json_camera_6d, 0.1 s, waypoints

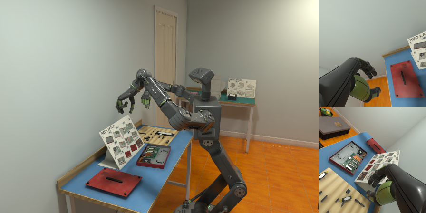R -104 1 1958, 0 96 29, -24 28 -93, 14, tips 15 33 124, 24 62 126, 7 62 125, -10 40 66, -22 39 60. L -183 26 1220, 1 96 28, 100 -1 -3, 30, tips 15 -25 124, 24 -70 125, 6 -69 125, -10 -40 66, -21 -39 60. Base. Camera 877, 0 -96 -29
{"right": {"position": [-0.104, 0.001, 1.958], "rotation": [0.972, 0.066, -0.227, -0.237, 0.280, -0.930], "gripper": 0.014, "thumb": [0.015, 0.033, 0.124], "index": [0.024, 0.062, 0.126], "middle": [0.007, 0.062, 0.125], "ring": [-0.010, 0.040, 0.066], "little": [-0.022, 0.039, 0.060]}, "left": {"position": [-0.183, 0.026, 1.220], "rotation": [0.024, -0.279, 0.960, 1.000, -0.005, -0.027], "gripper": 0.030, "thumb": [0.015, -0.025, 0.124], "index": [0.024, -0.070, 0.125], "middle": [0.006, -0.069, 0.125], "ring": [-0.010, -0.040, 0.066], "little": [-0.021, -0.039, 0.060]}, "base": [0.000, 0.000, 0.000]}

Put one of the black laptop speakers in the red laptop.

{"right": {"position": [-0.105, 0.001, 1.956], "rotation": [0.971, 0.072, -0.230, -0.241, 0.283, -0.928], "gripper": 0.015, "thumb": [0.015, 0.033, 0.124], "index": [0.024, 0.061, 0.126], "middle": [0.007, 0.062, 0.126], "ring": [-0.010, 0.040, 0.065], "little": [-0.021, 0.039, 0.059]}, "left": {"position": [-0.184, 0.027, 1.218], "rotation": [0.024, -0.279, 0.960, 1.000, -0.005, -0.027], "gripper": 0.030, "thumb": [0.015, -0.025, 0.125], "index": [0.024, -0.070, 0.125], "middle": [0.007, -0.070, 0.125], "ring": [-0.010, -0.040, 0.066], "little": [-0.021, -0.039, 0.059]}, "base": [-0.006, -0.011, -0.040]}
